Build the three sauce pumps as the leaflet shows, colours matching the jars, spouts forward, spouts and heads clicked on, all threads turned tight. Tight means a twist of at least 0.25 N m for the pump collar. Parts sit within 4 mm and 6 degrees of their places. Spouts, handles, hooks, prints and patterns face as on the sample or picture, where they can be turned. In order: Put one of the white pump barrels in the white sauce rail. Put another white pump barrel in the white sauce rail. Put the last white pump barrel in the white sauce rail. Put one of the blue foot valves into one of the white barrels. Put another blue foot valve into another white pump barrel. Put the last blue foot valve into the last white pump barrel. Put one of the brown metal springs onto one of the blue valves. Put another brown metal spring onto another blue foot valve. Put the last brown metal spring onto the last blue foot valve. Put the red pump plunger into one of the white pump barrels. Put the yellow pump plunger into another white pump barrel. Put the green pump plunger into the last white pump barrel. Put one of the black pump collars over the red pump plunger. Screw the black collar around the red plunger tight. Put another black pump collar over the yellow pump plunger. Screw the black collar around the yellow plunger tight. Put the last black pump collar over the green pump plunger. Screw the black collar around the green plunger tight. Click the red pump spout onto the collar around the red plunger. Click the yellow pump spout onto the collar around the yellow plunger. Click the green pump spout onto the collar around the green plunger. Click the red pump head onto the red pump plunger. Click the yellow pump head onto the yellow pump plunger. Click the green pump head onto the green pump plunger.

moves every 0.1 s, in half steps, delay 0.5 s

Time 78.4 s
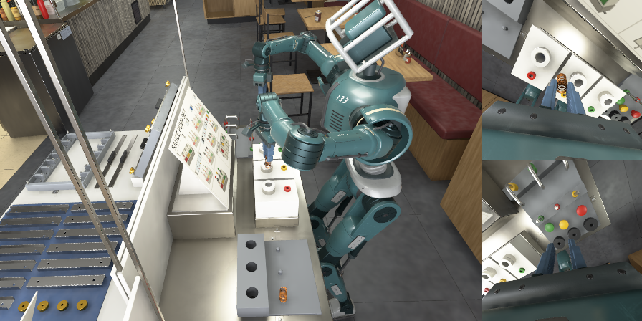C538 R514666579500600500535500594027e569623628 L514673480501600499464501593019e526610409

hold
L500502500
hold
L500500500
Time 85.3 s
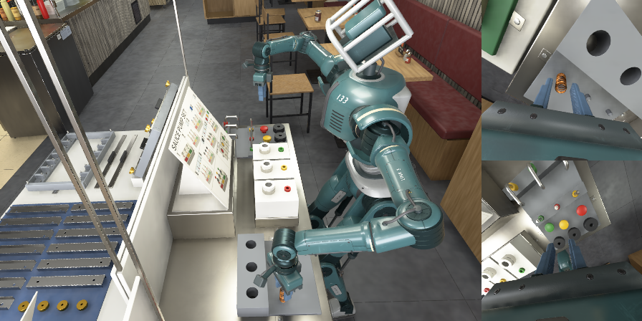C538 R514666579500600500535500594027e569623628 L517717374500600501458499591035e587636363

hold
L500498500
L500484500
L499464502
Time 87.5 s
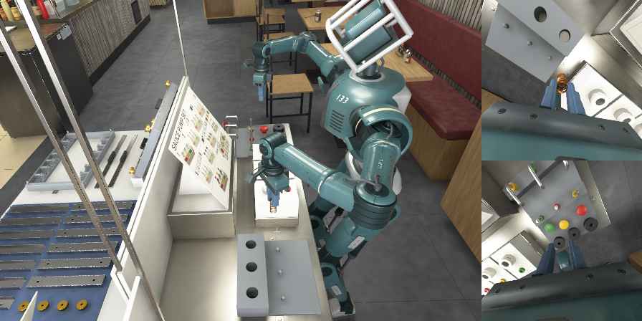C538 R514666579500600500535500594027e569623628 L515679431501600500460501592019e559626371

L500532522
L498526506
L500516500
L500506500
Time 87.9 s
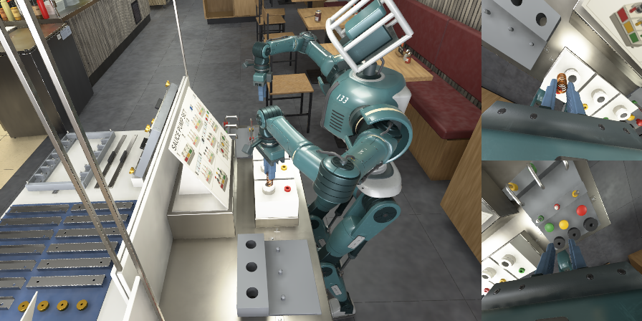C538 R514667579500600500535500594027e569623628 L514670452501600500460501592019e543617383

hold
hold
hold
L500510500
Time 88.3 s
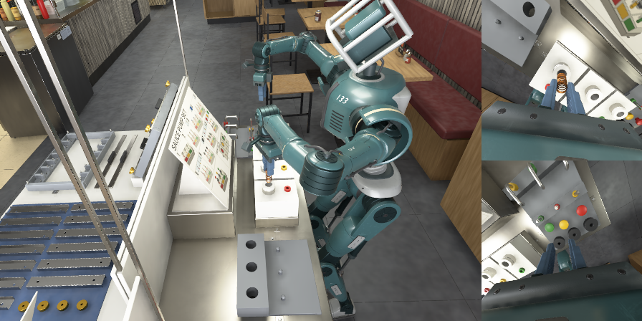C538 R514666579500600500535500594027e569623628 L514675458502600500461501592019e538618388

L500520500
L500524500
L500524500
L500532500
L502540501
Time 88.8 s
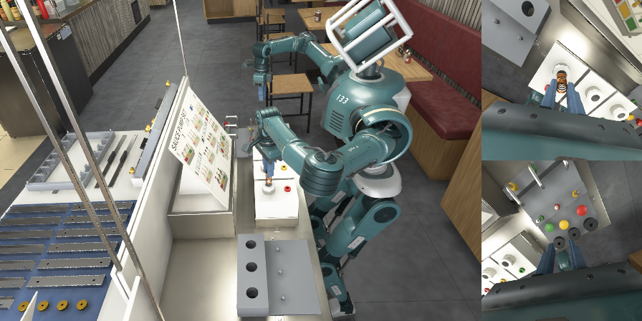C538 R514666579500600500535500594027e569623628 L514676458501600500461500592019e538619387

L500536500
L500524500
L500510500
hold
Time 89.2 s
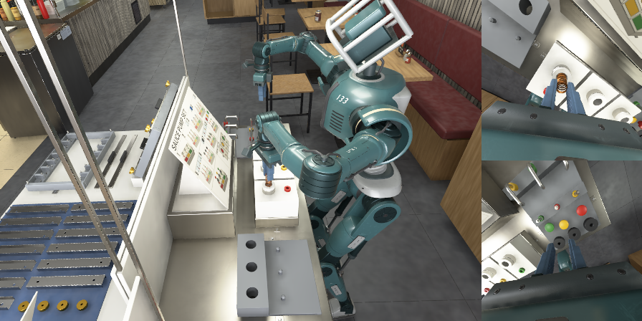C538 R514666579500600500535500594027e569623628 L513682458502600500461501592019e537622387

hold
R492514502 L500500500500500500516
R482532505500502500500 L500498500
R470560509 L500486500
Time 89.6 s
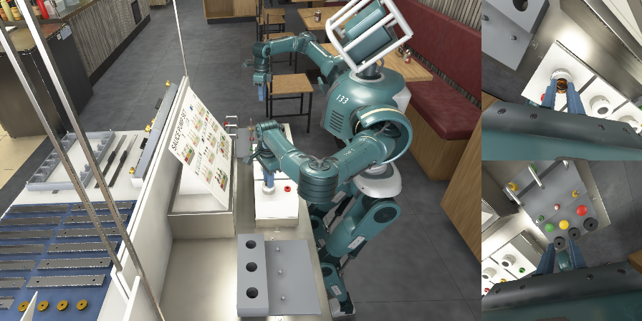C538 R514666579500600500535500594027e569623628 L514688458502600500461501592019e536624388

R461582512 L501472496500500500540e507480497
R456594512 L503456478500500500540
R459594511501502503500 L507448457500500500540
R467588510e475512491 L510454430500502500537
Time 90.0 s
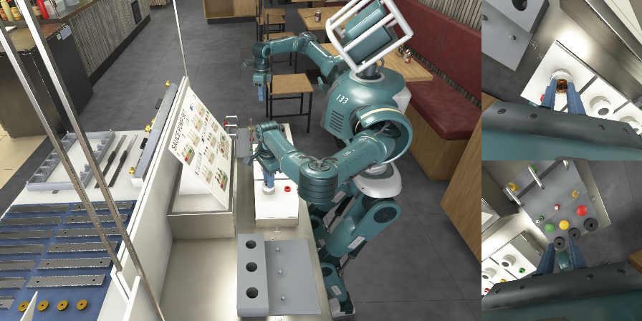C538 R513667579500600500535500594027e569623628 L514688458501600500461500592025e536624388

R476574508 L514466411
R483552503 L515470402500502500500
R494532501500502500500 L514470403
R499514502 L515472405498502499500
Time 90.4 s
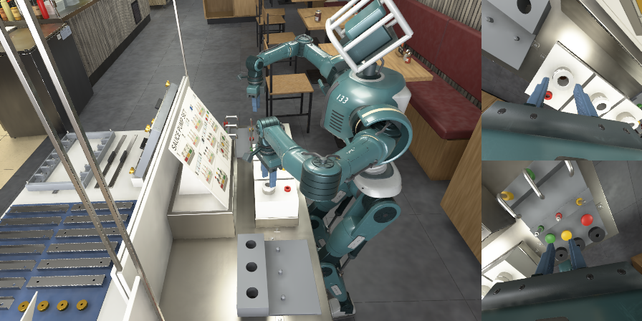C538 R505683581500600500536500593027e564626627 L514683456501600500461501592053e539621386

R500504500 L514472403
L514472403498502499500
L515472405
L515474405500502500500
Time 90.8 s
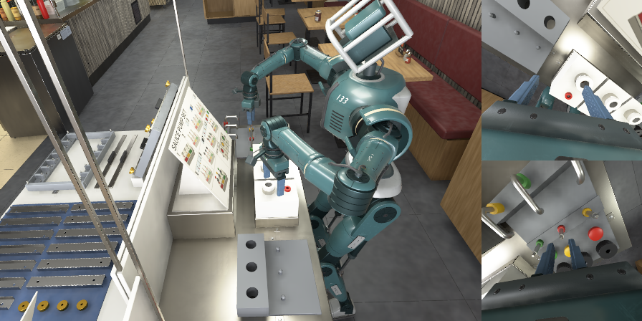C538 R500700583499600501536499593027e559629625 L517673436501600501463499593090e559623371

R500500500 L514480411
L510498427497502501500
L507518449497502501500
L504526472
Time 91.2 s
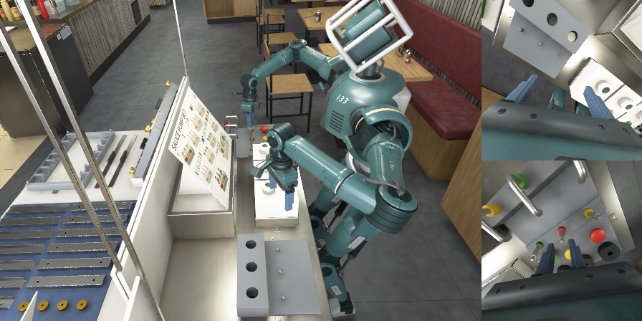C538 R500702583499600501537500593027e559630625 L521667416501600501464500593090e576629365

L502524489
hold
L500504500
hold
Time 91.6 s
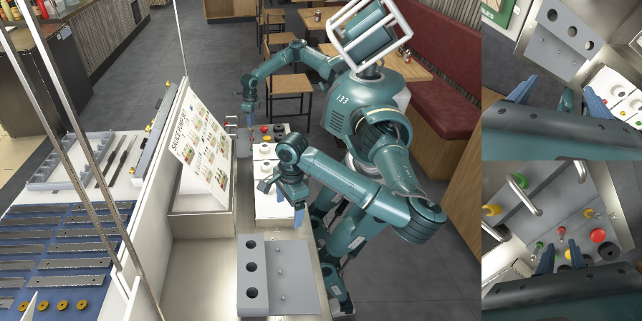C538 R500702583499600501537500593027e559630625 L524664400500600501466499594090e585632363

hold
R500516500
R500534500500498500500
R502546501 L499500502
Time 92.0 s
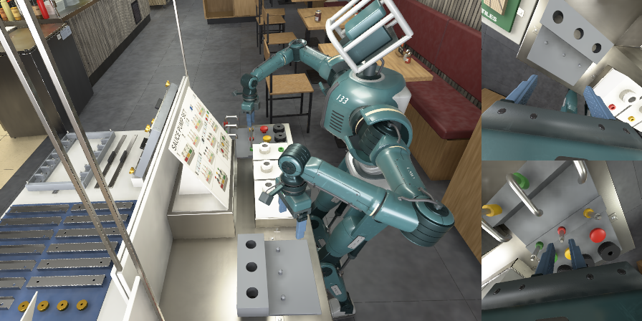C538 R500702583499600501537500593027e559630625 L524669396501600501466500594090e589634363

R500550500
R500546500
R500536500
R500524500
R500514500
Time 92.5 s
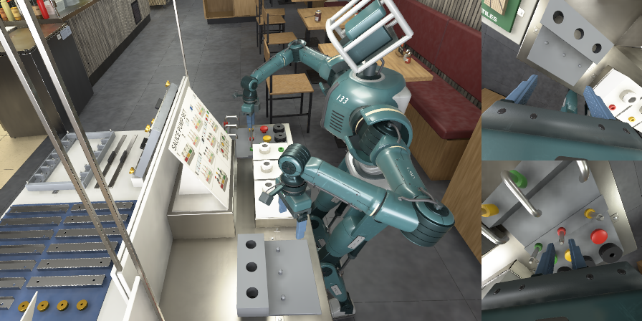C538 R500706583499600501536499593027e558632625 L524669396501600500466500594090e589634363

R500506500
hold
hold
R500500500500500500473
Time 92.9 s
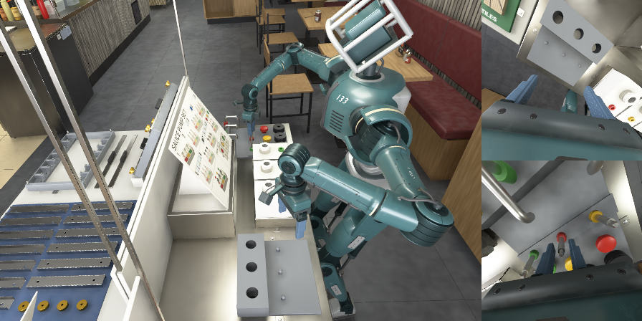C538 R500715583499600501536499593027e556634624 L524669396501600500466500594090e589633363

hold
hold
hold
hold
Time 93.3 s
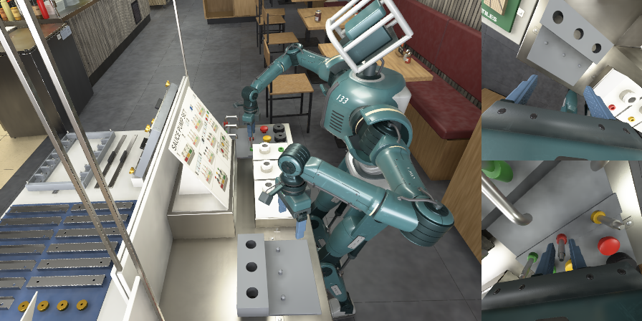C538 R500717583499600501536499593027e556634624 L524669396501600500466500594090e589633363

hold
R500492500
R500476500
R500454500e509482504
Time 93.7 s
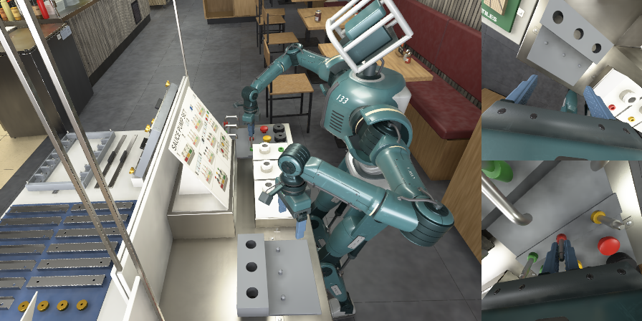C538 R500717583499600501536499593011e556634624 L524669396501600501466500594090e589633363

R501432498e513476506
R501420491e509476504
R501420477e501476498 Le498504499
R504428455e487476491
R506436430e471476483
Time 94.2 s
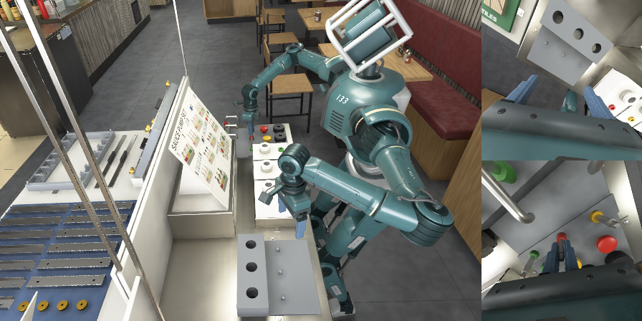C538 R500712583499600501536499593011e557633624 L524669396501600500466500594090e589633363

R507446413e456472473
R507456406
R506460403
R509462400
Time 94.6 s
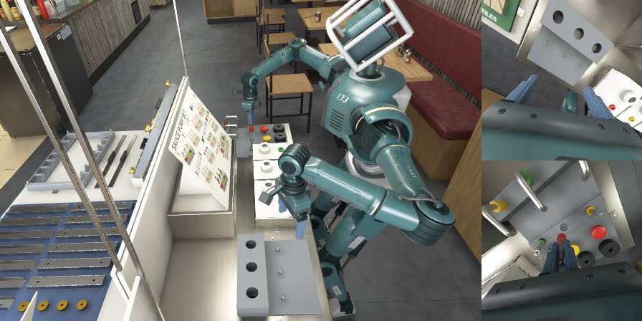C538 R500695578499600501536500593011e558627624 L524669396501600500466500594090e589633363

R510462401e444468446
R509464400e444466439
R507470399e445472435
R508474397e445478428
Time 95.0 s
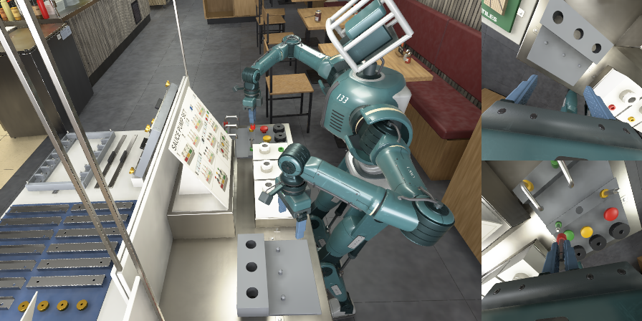C538 R502684558499600501536499593011e547622617 L524669396501600500466500594090e589633363

R508478397e449478421
R507484395e453480416
R507488395e458484412
R509494396e463488408
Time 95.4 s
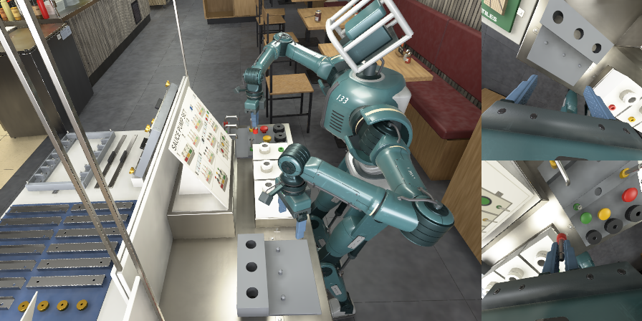C538 R504677536499600501536500593011e535615604 L524669396501600500466500594090e589633363

R507496395e469490405
R507498395
R507498395
R507500395
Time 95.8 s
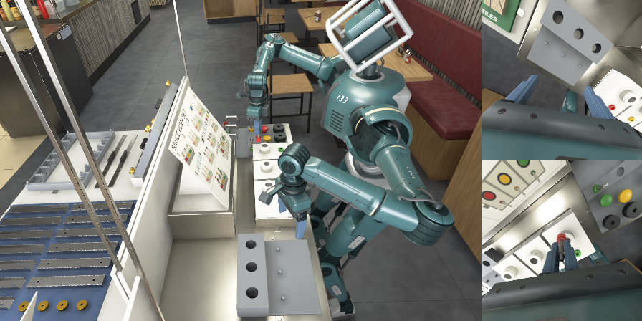C538 R506673516499600501537500593011e527612590 L524669396501600500466500594090e589633363

R507500395
R509500393e502504396
R507502402e508506405
R506508415e511510418
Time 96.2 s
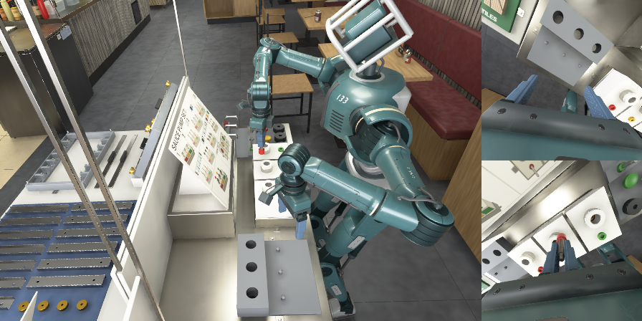C538 R508672490499600501537500593011e519610563 L524669396501600500466500594090e589633363

R505514441e509514443
R502516468e505512470
R499514487e502506489
hold
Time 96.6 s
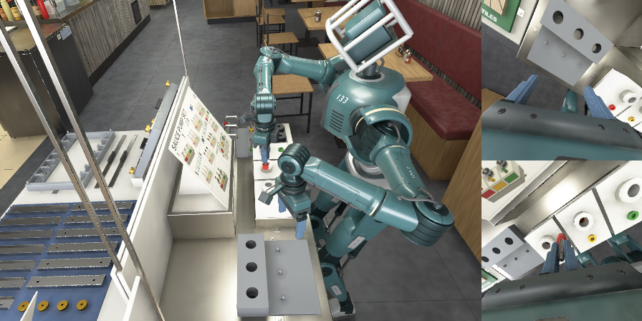C538 R510672470499600501537500593011e519611546 L524669396501600500466500594090e589633363

hold
hold
hold
hold
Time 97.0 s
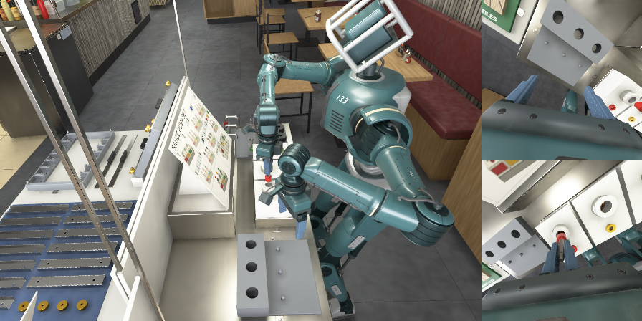C538 R511676458499600500537500593011e521613532 L524669396501600500466500594090e589633363

R502512501
R503524499
R501530498
R501528498
R500534500
R500540500
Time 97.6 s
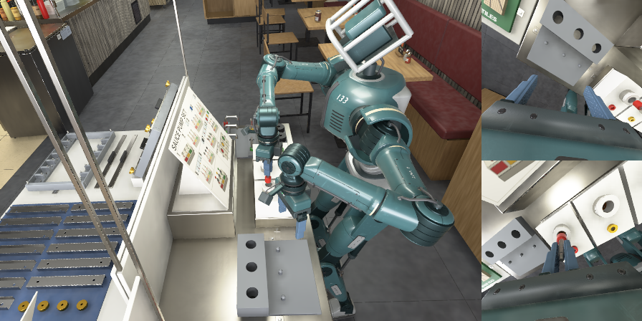C538 R511676458499600500536500593011e521613532 L524669396501600500466500594090e589633363

R500536500
R500528500
hold
hold
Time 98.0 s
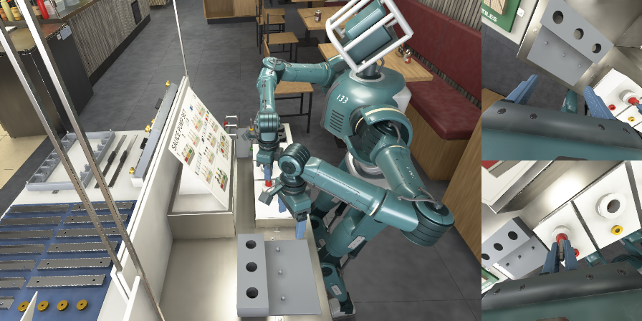C538 R512681458499600500536500593011e521616532 L524669396501600500466500594090e589633363

hold
R500506500
R500502500501500498516
hold
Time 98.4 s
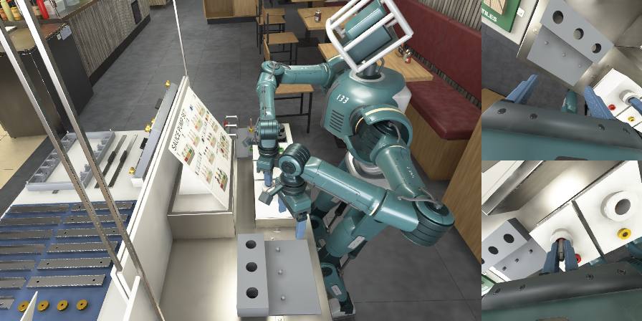C538 R512687458499600500536500593011e520620532 L524669396500600500466500594090e589633363

R500502500500500500500
hold
hold
hold
R500500500
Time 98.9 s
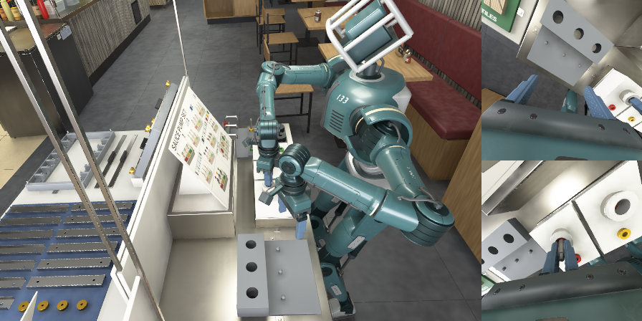C538 R512687458499600500536500593011e520620532 L524669396501600501466500594090e589633363

hold
R500496500
R500482500
R500464500
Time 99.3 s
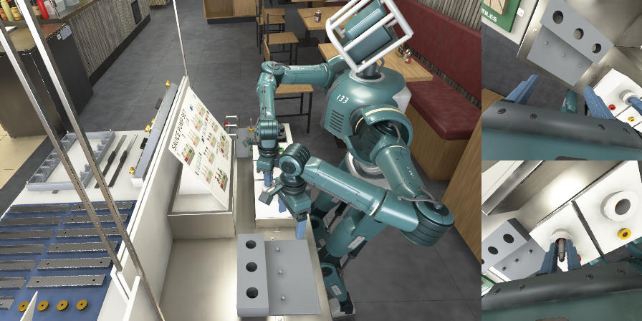C538 R512687458499600500536500593021e520620532 L524669396501600501466500594090e589633363

R499436502e507466504
R499420509e509454511
R498434532
R496462557
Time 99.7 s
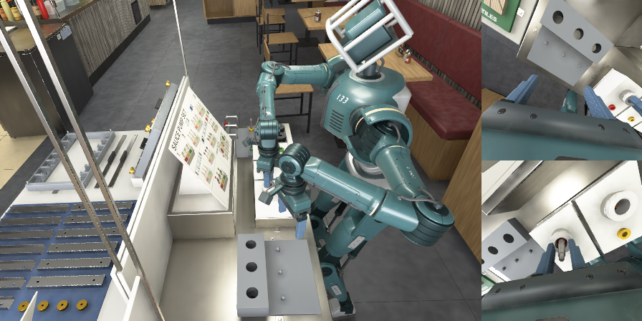C538 R512687458499600500536500593027e520620532 L524669396501600501466500594090e589633363

R494490585
R493510601500502500500
R493520608e495500605
R494522611501502498500e504500603
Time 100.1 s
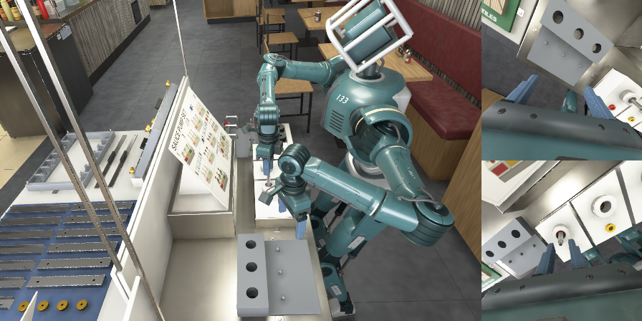C538 R511673460499600500537500593027e521613533 L524669396501600501466500594090e589633363

R494520611501502498500
R495520609
R492520610
R492520610501502498500
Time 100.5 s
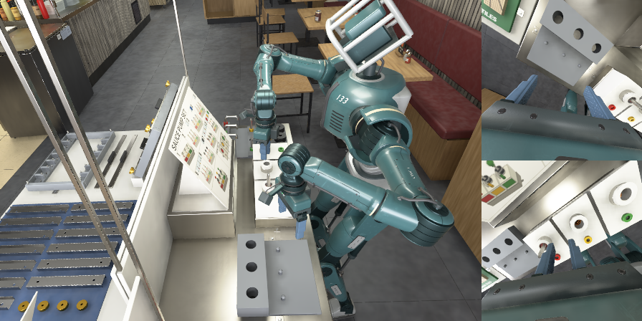C538 R510671479499600500537501593027e519610550 L524669396500600501466500594090e589633363

R492520610e539512593
R494520611502502501500e547510591
R493518608e552516587
R493520608e557520581
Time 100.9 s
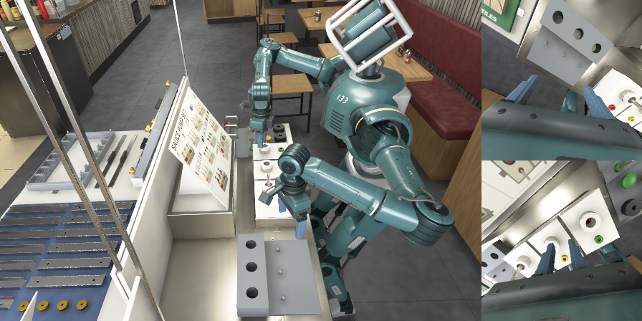C538 R508676503499600500538501592027e521611573 L524669396501600501466500594090e589633363

R493520608501502498500e560524576
R493518608e565520569
R493520608
R492520610502502501500
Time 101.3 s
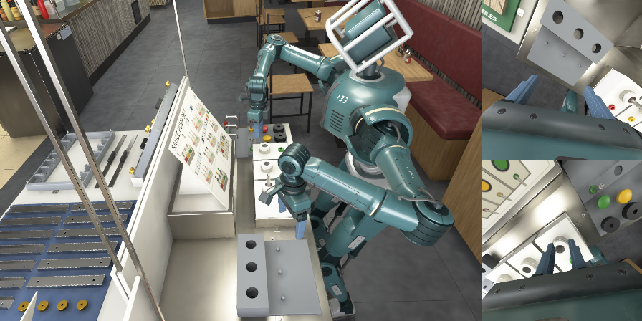C538 R506680527499600500539500592027e529614595 L524669396500600501466500594090e589633363

R490520609
R492520610500502500500
R493520608
R492520610e554516526
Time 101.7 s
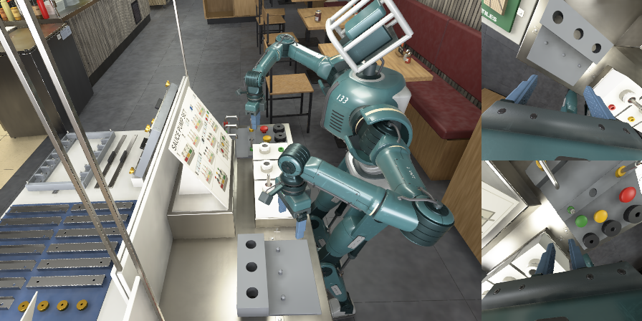C538 R504684551500600500540500592027e542619612 L524669396500600501466500594090e589633363

R491520607502502501500e547510519
R492522603
R493534587
R495544566500502500500
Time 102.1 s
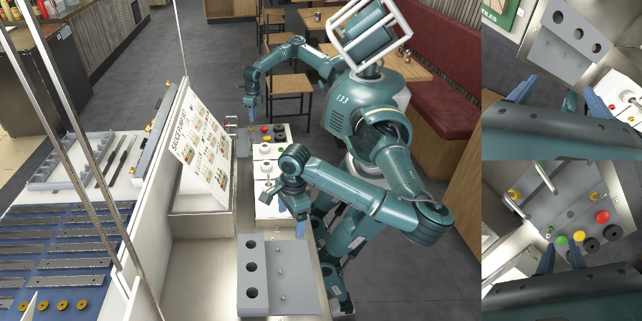C538 R502689578500600500541500591027e560626625 L524669396501600501466500594090e589633363

R497540537
R498528513
R499514502
hold
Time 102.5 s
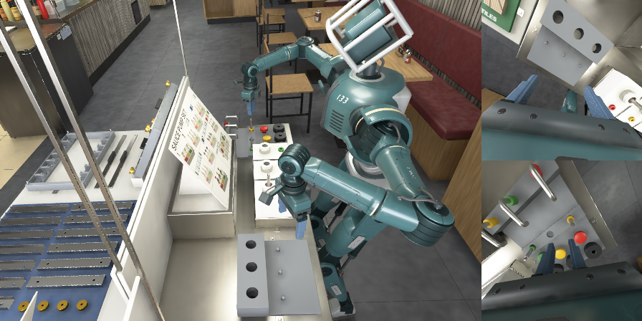C538 R501694597499600500542500591027e567628628 L524669396501600501466500594090e589633363

hold
hold
hold
hold
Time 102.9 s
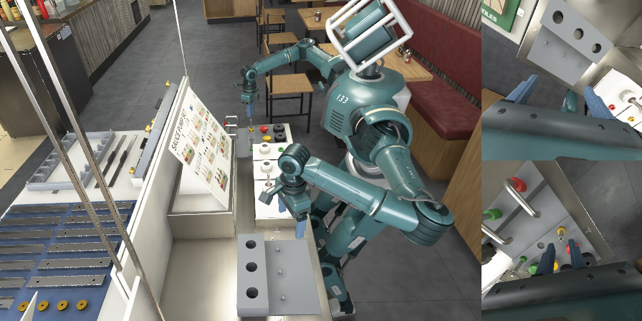C538 R500701604500600500543500590027e569631629 L524669396500600501466500594090e589633363

R500518500
R500534500
R500546500
R500552500
R500546500
R500536500
R500524500
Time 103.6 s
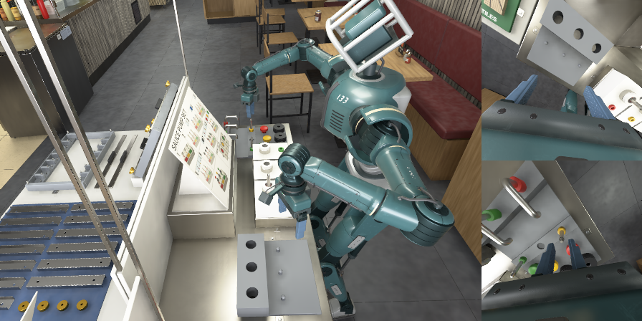C538 R500704604499600501543500590027e569632629 L524669396501600501466500594090e589633363

R500514500
R500506500
hold
hold
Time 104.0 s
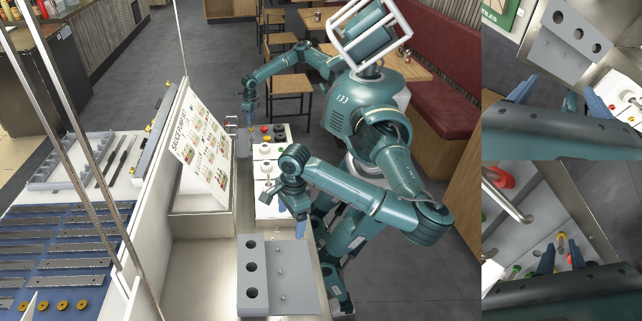C538 R500714604500600501543500590027e566634628 L524669396501600500466500594090e589633363

R500500500500500500473
hold
hold
hold
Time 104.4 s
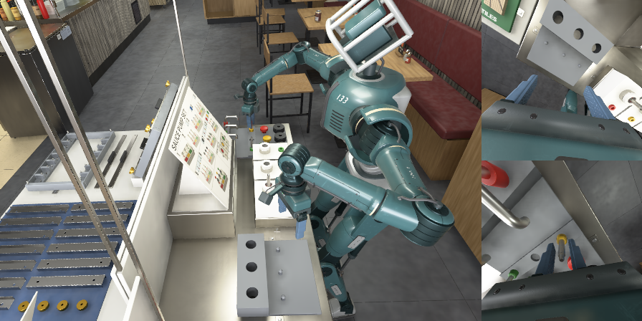C538 R500717604499600501543500590027e566634628 L524669396501600501466500594090e589633363

hold
hold
R500496500
R500482500
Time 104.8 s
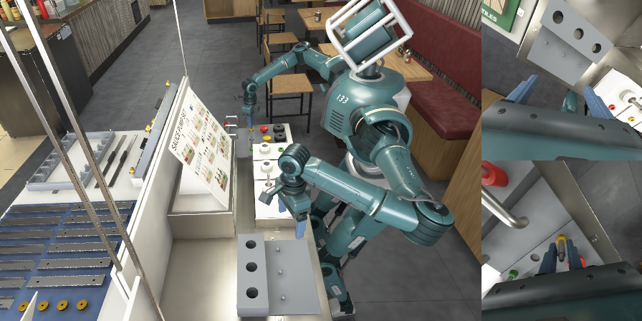C538 R500717604499600501543500590015e566634628 L524669396501600501466500594090e589633363

R501464496
R500446481e504482501
R502432461
R505436434
R510448413501498498500
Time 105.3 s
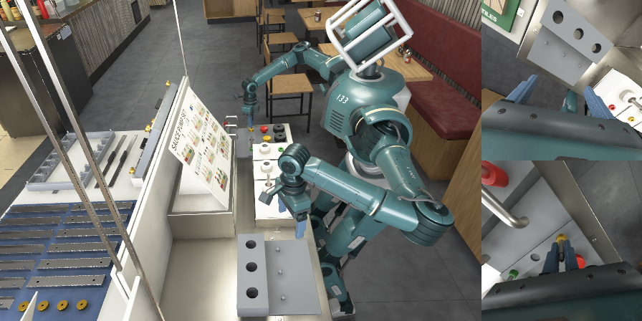C538 R500716604500600501543500590011e566634628 L524669396501600500466500594090e589633363

R510450401
R509452400e459476482
R510454401e455472477
R507454402e449470471
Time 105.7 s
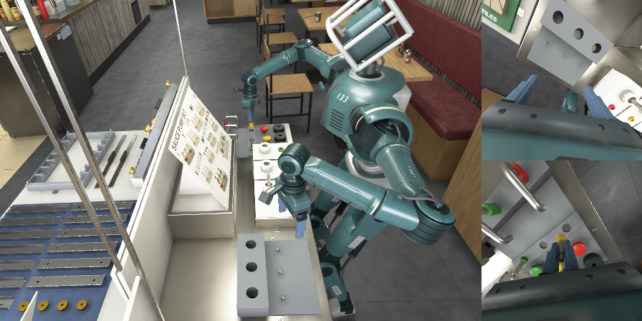C538 R501703596499600501543500590011e567631628 L524669396501600500466500594090e589633363

R509454400e446472466
R509452400500498500500e443468460
R510456401e443468455
R510458398e440468446
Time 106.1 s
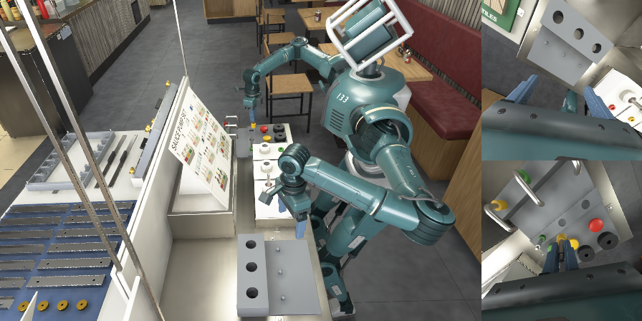C538 R503692574499600501542499591011e558626624 L524669396500600500466500594090e589633363

R508462397e440468439
R508468397498498499500e442472433
R509474396e444472425
R509480393e447474417
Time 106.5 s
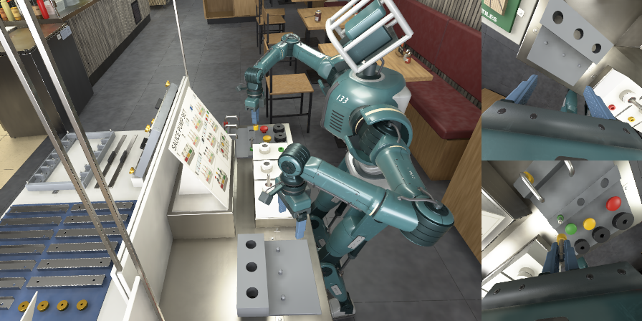C538 R505683555499600501541499591011e549621618 L524669396501600500466500594090e589633363

R509486393
R510490391
R510494391
R509498393499498502500
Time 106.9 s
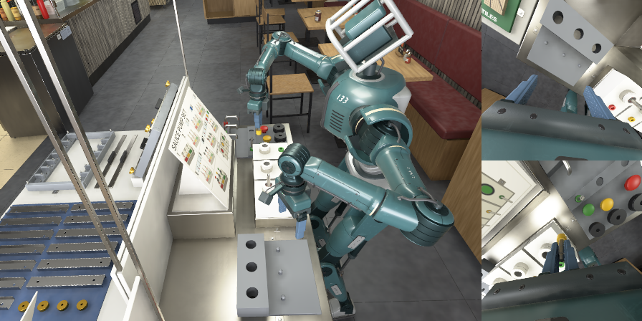C538 R507676533500600501541499591011e536614604 L524669396501600500466500594090e589633363

R508506405e476494412
R507512421e484498427
R505516453
R503518478
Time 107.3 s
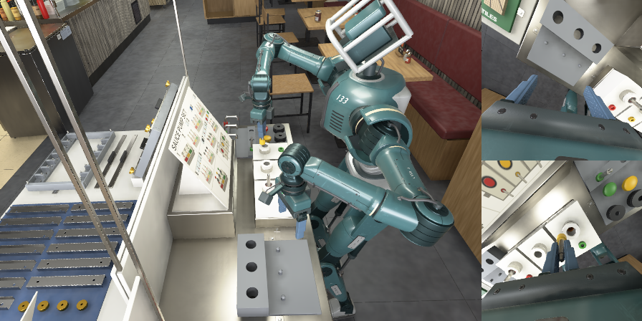C538 R510673509500600501541499591011e525610585 L524669396501600500466500594090e589633363

R500510493
R498504499
hold
hold
